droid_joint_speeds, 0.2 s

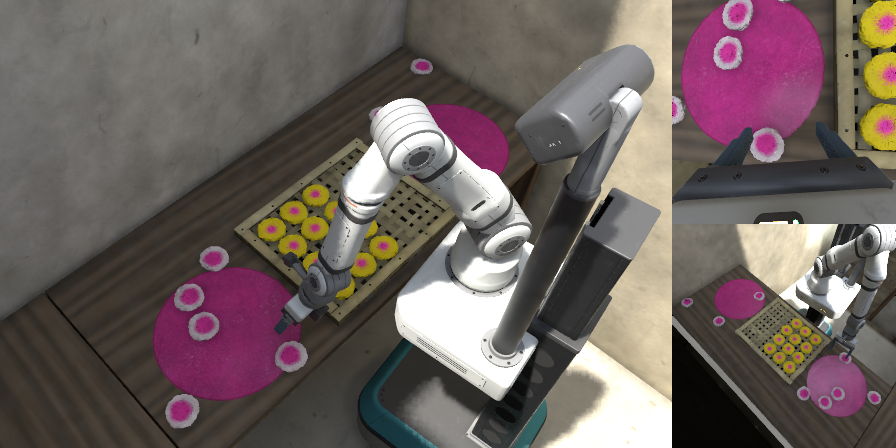R joints -57 30 135 74 -13 -16, 338 334 86, 35 14 -93, -3 -99 -16, 90. Torso joints 544. Base. Camera -155 822 1360, 36 -47 -80, -79 -62 1

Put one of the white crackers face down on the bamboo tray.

[-0.64, 0.27, -0.16, 0.29, -0.69, -0.18, 0.18, 0.000, 0.000, 0.000, 0.00]
